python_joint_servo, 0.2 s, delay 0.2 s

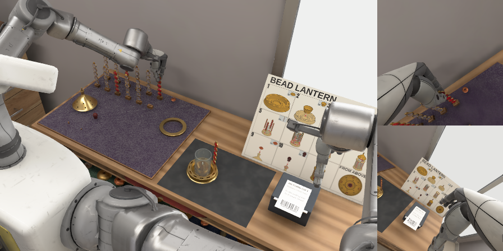R joints 62 121 -61 109 -71 51 -172, 474 -500 322, -1 0 -100, 100 0 -1, 104, tips 9 -10 133, 25 112 135, 6 113 135, -11 113 131. L joints 100 44 -122 83 68 -32 80, 821 190 116, 0 0 -100, -100 1 0, 0, tips 17 -41 134, 18 -57 136, 7 -47 78, -11 -44 70. Torso joints 679. Base. Camera -176 -509 939, 65 37 -67, 50 -86 2
right.servo_j([1.081, 2.118, -1.059, 1.897, -1.234, 0.895, -3.007])
right.gripper.move(0.104)
right.move_thumb(0.009, -0.010, 0.133)
right.move_index(0.025, 0.112, 0.135)
right.move_middle(0.006, 0.113, 0.135)
right.move_ring(-0.011, 0.113, 0.131)
left.servo_j([1.739, 0.772, -2.122, 1.447, 1.189, -0.567, 1.395])
left.gripper.move(0.000)
left.move_thumb(0.017, -0.041, 0.134)
left.move_index(0.018, -0.057, 0.136)
left.move_middle(0.007, -0.047, 0.078)
left.move_ring(-0.011, -0.044, 0.070)
torso.move(0.679)
base.move(0.000, 0.000, 0.000)

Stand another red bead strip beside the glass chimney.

right.servo_j([1.081, 2.119, -1.060, 1.897, -1.234, 0.894, -3.007])
right.move_middle(0.007, 0.113, 0.135)
left.servo_j([1.767, 0.785, -2.113, 1.460, 1.229, -0.585, 1.361])
left.move_thumb(0.020, -0.067, 0.123)
left.move_index(0.023, -0.033, 0.123)
left.move_middle(0.007, -0.047, 0.074)
left.move_ring(-0.011, -0.044, 0.065)
